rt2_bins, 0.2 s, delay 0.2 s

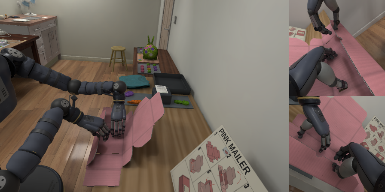R 541 -39 847, 20 6 -98, 98 3 20, 13, tips 17 39 120, 21 64 123, 4 69 123, -12 73 122, -28 75 109. L 601 73 796, 2 -1 -100, 1 100 -1, 85, tips 15 4 124, 21 -97 125, 3 -97 125, -12 -98 122, -28 -97 106. Base. Camera 670 -665 1428, 8 86 -50, 100 -4 8

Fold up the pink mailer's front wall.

0 124 128 131 126 124 130 176 128 124 129 128 131 128 128 129 128 128 128 128 128 128 128 128 128 128 128 128 128 31 127 127 128 128 128 128 128 128 128 128 128 128 128 128 128 128 128 128
